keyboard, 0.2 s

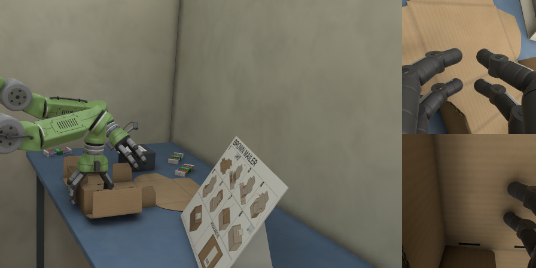R -301 583 1358, -5 100 -3, 87 6 49, 82, tips 18 -50 147, 18 48 147, -18 47 147, -18 -50 147. L -175 528 1578, 71 60 -37, 2 -55 -84, 14, tips 18 15 147, 18 -15 147, -18 -14 147, -18 14 146. Base. Camera 603, 2 25 97, 100 -9 0

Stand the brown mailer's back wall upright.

R> z14 index 0 1 0 middle 0 1 -1 L> f7 x1
